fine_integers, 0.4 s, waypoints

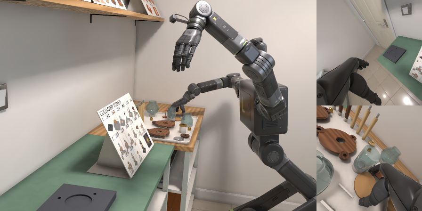R 418 -455 18, 0 0 -100, 100 -4 0, 83, tips 15 -1 125, 23 100 126, 6 94 125, -10 40 61, -21 40 55. L 518 480 467, 0 0 -100, -47 -88 0, 96, tips 15 12 123, 21 -106 124, 4 -106 125, -13 -107 122, -28 -104 102. Base. Camera 659 1665 597, -5 -97 -23, -100 4 6
41766,-45455,1800,22598,21760,26,8280,1522,-114,12466,2308,9967,12604,597,9364,12489,-951,4050,6113,-2056,3966,5480,51827,48041,46725,-30441,7648,-40,9600,1508,1200,12309,2108,-10567,12423,399,-10621,12529,-1253,-10688,12155,-2814,-10438,10221,0,0,0

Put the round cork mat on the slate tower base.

41378,-45632,2724,22637,21801,-50,6782,1509,542,12527,2302,9975,12601,594,8773,12499,-954,4050,5887,-2055,3961,5303,51868,48001,46728,-30439,7649,-33,9600,1508,1198,12309,2108,-10567,12423,399,-10621,12529,-1253,-10688,12155,-2814,-10438,10221,1,-1,0
